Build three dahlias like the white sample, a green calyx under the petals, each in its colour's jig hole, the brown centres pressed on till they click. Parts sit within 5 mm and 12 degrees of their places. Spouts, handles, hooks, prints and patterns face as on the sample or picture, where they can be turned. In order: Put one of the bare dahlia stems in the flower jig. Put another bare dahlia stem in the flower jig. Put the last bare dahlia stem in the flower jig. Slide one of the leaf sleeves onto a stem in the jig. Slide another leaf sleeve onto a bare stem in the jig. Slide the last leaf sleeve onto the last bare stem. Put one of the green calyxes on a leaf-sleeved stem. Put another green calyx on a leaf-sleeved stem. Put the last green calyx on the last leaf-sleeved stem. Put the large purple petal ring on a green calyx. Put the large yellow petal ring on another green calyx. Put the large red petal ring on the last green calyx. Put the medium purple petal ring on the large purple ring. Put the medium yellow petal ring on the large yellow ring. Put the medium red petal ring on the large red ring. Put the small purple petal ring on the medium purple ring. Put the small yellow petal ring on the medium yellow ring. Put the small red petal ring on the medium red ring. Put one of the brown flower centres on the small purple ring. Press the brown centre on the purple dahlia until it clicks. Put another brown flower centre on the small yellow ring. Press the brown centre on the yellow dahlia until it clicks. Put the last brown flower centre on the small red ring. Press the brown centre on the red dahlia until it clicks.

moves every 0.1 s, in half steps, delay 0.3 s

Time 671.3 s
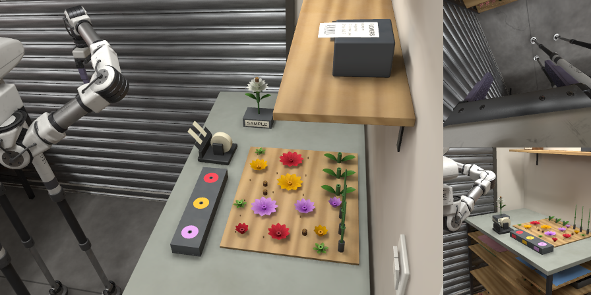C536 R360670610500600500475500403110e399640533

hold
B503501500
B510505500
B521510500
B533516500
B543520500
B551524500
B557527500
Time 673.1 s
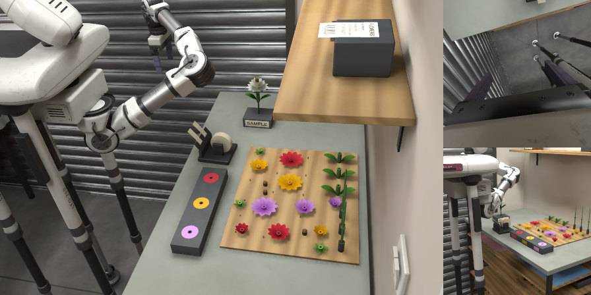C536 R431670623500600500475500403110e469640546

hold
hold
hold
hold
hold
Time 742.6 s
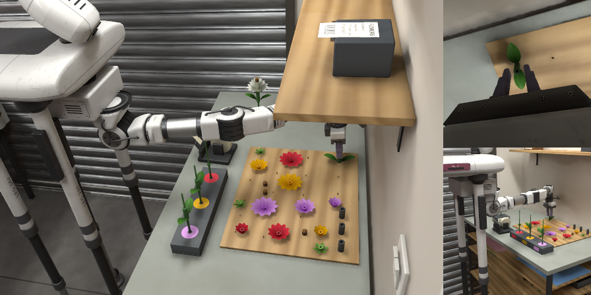C536 R579735545510599498476500403029e486677519

R500508500
hold
R500500500500500500496
R500500500500500500496
R500500500500500500496
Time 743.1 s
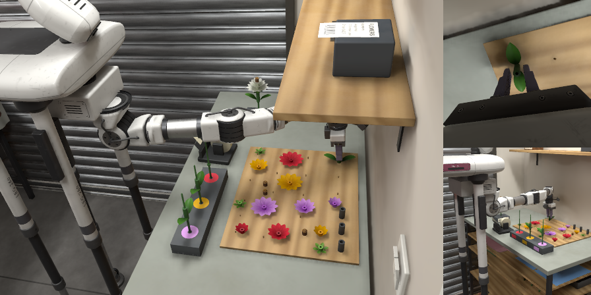C536 R579738545510599498476500403025e486678518

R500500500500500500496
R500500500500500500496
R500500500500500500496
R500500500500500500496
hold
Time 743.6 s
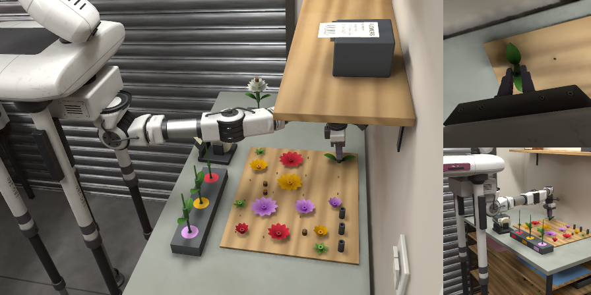C536 R579738545510599498476500403015e486678518

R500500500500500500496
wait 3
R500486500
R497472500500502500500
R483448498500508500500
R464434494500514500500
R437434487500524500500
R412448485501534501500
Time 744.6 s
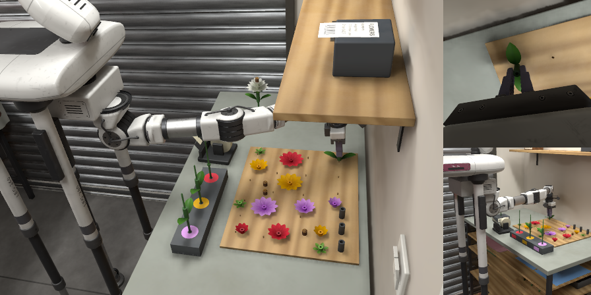C536 R577732545510599497474500404014e486675516

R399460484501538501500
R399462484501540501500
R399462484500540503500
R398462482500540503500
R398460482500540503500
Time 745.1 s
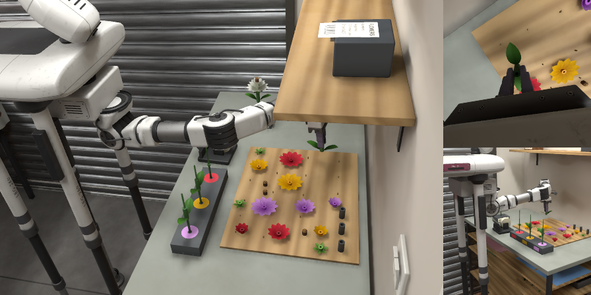C536 R557719541510599495449501414014e478664491

R399462484501540501500
R399462484501540501500
R399462484500540503500
R399460484500540503500
R401460485500540503500
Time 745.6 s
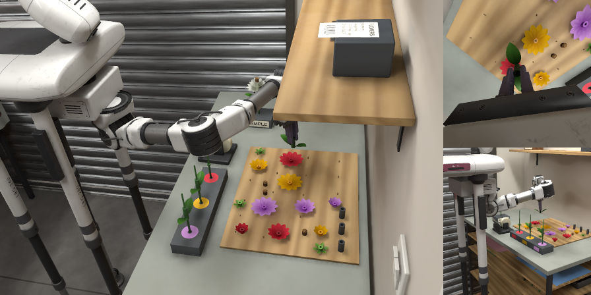C536 R532710538508599492423501437014e466655475

R401460485501540501500
R399462484501540501500
R399462484501540501500
R399460484500540503500
R401460485500538503500e448486467
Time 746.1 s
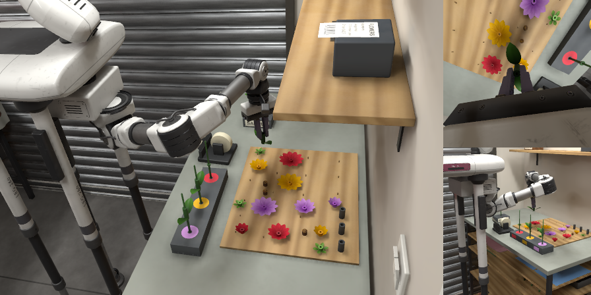C536 R506700534505599491406501467014e452646465

R401460485501540501500e454506464
R401462485501540501500
R402462484500540503500
R408466486500536503500
R418476488501532501500
